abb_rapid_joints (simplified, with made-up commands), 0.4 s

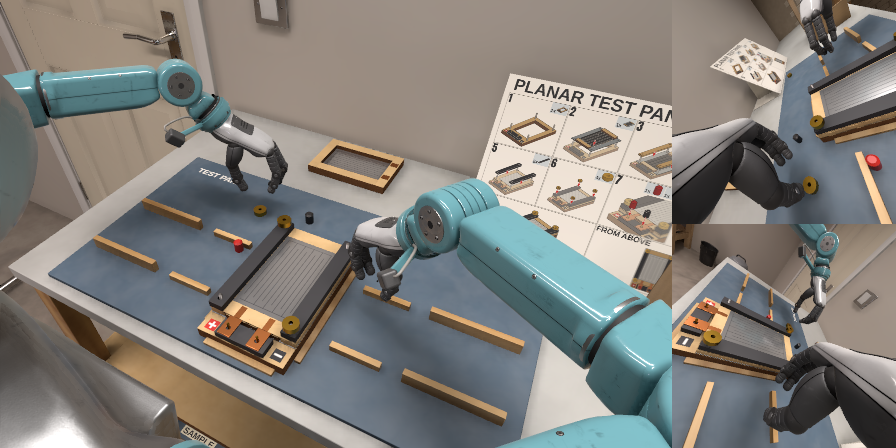R joints 104 54 -99 111 94 -48 -4, 492 -152 95, -1 0 -100, 51 86 0, 36, tips 15 21 124, 24 72 125, 6 72 125. L joints 98 36 -93 75 105 -52 -25, 613 141 85, 0 0 -100, -51 86 0, 36, tips 15 -22 124, 24 -72 126, 7 -72 126. Torso joints 266. Base. Camera 64 -313 614, 66 35 -67, 47 -88 0
T_ROB_R: MoveAbsJ [104.0,53.7,-98.8,110.8,93.7,-47.6,-3.6], v10, fine, tool0;
T_ROB_R: g_MoveTo 35.5;
T_ROB_R: Set_thumb [15.0,21.1,124.2];
T_ROB_R: Set_index [23.6,71.8,125.4];
T_ROB_R: Set_middle [5.9,71.6,125.3];
T_ROB_L: MoveAbsJ [98.2,35.6,-93.0,75.1,105.0,-51.9,-25.2], v10, fine, tool0;
T_ROB_L: g_MoveTo 35.6;
T_ROB_L: Set_thumb [15.2,-21.6,124.2];
T_ROB_L: Set_index [23.6,-72.0,125.8];
T_ROB_L: Set_middle [6.8,-72.4,125.6];
Set_torso [266.1];
Set_base [0.0,0.0,0.0];

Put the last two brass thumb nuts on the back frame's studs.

T_ROB_R: MoveAbsJ [102.2,51.6,-97.4,89.8,98.3,-48.5,-10.8], v300, fine, tool0;
T_ROB_R: Set_thumb [14.8,21.3,124.2];
T_ROB_R: Set_index [23.6,71.9,125.4];
T_ROB_R: Set_middle [5.8,71.8,125.4];
T_ROB_L: MoveAbsJ [95.7,35.3,-93.0,73.5,104.6,-50.4,-27.3], v60, fine, tool0;
T_ROB_L: Set_thumb [15.4,-22.0,124.2];
T_ROB_L: Set_index [23.5,-72.0,125.8];
Set_torso [267.8];
